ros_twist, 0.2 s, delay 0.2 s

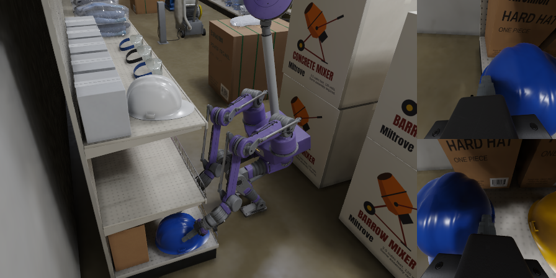R 558 169 144, 70 11 -71, 0 -99 -16, 0. L 589 366 144, 75 -15 -65, -4 -98 18, 0. Camera 920 1479 1559, -32 -77 -56, -93 37 2

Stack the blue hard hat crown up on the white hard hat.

right_twist: {linear: {x: -0.090, y: 0.181, z: 0.110}, angular: {x: -0.02, y: -0.02, z: -0.10}}
right_gripper: {position: 0.000}
left_twist: {linear: {x: -0.071, y: 0.175, z: 0.106}, angular: {x: 0.00, y: -0.01, z: -0.07}}
left_gripper: {position: 0.000}
